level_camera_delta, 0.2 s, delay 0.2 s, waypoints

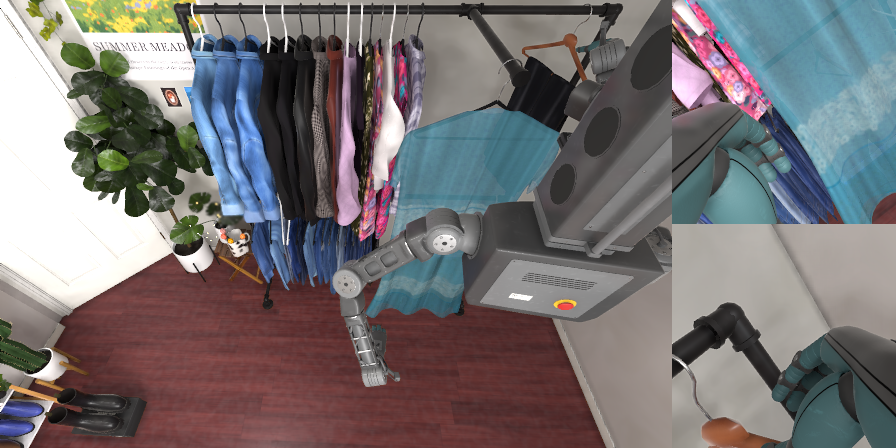R 846 436 1134, -12 38 92, 98 -9 16, 37, tips 15 21 124, 24 73 126, 6 73 126, -10 40 66. L 165 1290 454, 7 93 37, -17 37 -91, 52, tips 15 -13 124, 21 -80 125, 4 -80 125, -13 -81 122. Base. Camera 2285, -1 77 64, 100 1 0

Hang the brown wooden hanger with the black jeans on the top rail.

R507494450499499500499t500500500i500500500m500500500r500500499 L500500500500500501501t499499500i500501500m500501500r500500500 B500501500
